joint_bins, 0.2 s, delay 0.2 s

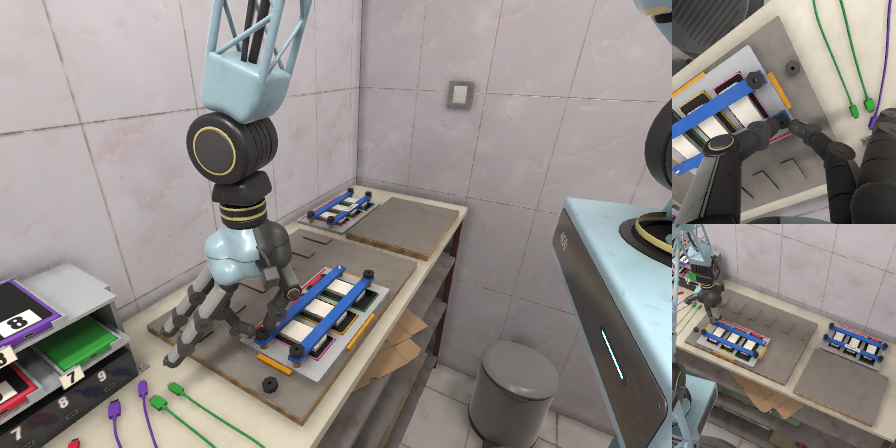R joints -11 34 -4 125 5 22 -44, 571 74 76, -1 0 -100, 67 74 -1, 11, tips 0 -18 176, 30 122 159, 0 16 178, -30 124 157. Torso joints 480. Camera 309 418 447, 33 -84 -43, -93 -37 1

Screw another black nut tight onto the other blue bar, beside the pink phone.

142 129 146 129 96 128 76 14 128 130 128 128 127 129 128 126 128 128 128 128 128
